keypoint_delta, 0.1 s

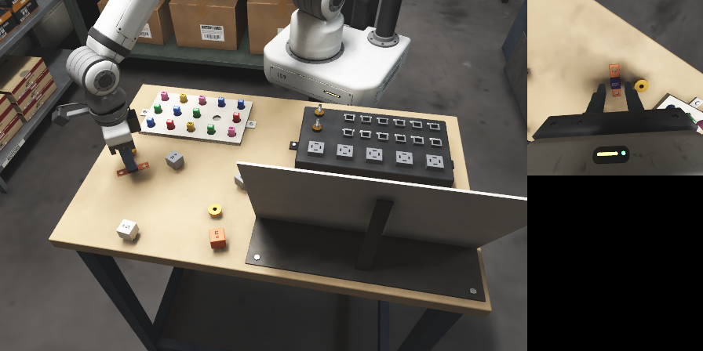R -301 641 600, 0 100 0, -39 0 92, 33. Base. Camera 679, -1 76 65, 100 2 0

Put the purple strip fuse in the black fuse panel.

R500507500499500501499500500 B500500500
